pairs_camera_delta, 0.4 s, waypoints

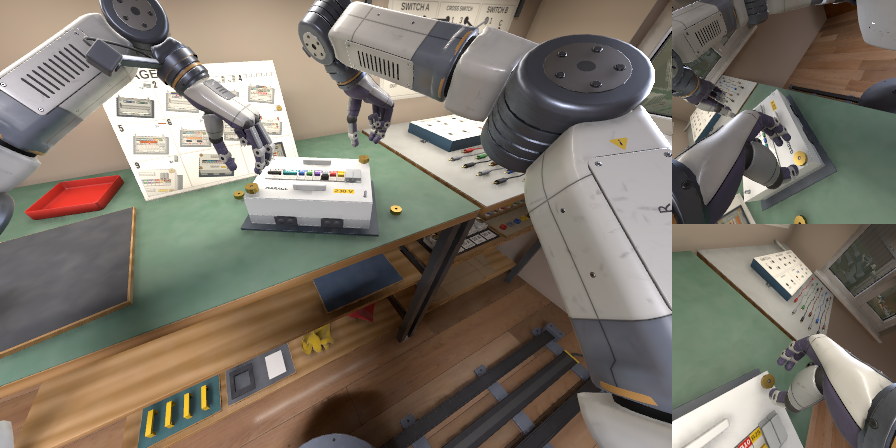R 69 -201 527, 0 75 66, 86 -34 39, 38, tips 15 20 125, 24 73 126, 6 73 125, -10 40 66, -21 39 60. L -172 -113 425, 0 75 66, -100 -6 7, 38, tips 15 -20 125, 24 -73 126, 6 -73 125, -10 -40 66, -21 -39 60. Base. Head -2 41. Camera 336, 0 -75 -66

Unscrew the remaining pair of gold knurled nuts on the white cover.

R: position x=+0 y=+4 z=+3 rotation rx=+0.0 ry=-0.1 rz=-0.1 grip=-4 thumb thumb_x=+0 thumb_y=+3 thumb_z=+0 index index_x=+0 index_y=-2 index_z=+0 middle middle_x=+0 middle_y=-2 middle_z=+0 ring ring_x=+0 ring_y=+0 ring_z=+0 little little_x=+0 little_y=+0 little_z=+0 | L: position x=+0 y=+2 z=+2 rotation rx=+0.0 ry=+1.1 rz=+0.9 grip=-4 thumb thumb_x=+0 thumb_y=-3 thumb_z=+0 index index_x=+0 index_y=+3 index_z=+0 middle middle_x=+0 middle_y=+1 middle_z=+0 ring ring_x=+0 ring_y=+0 ring_z=+0 little little_x=+0 little_y=+0 little_z=+0 | base forward=+0 left=+0 turn_left=+0.0
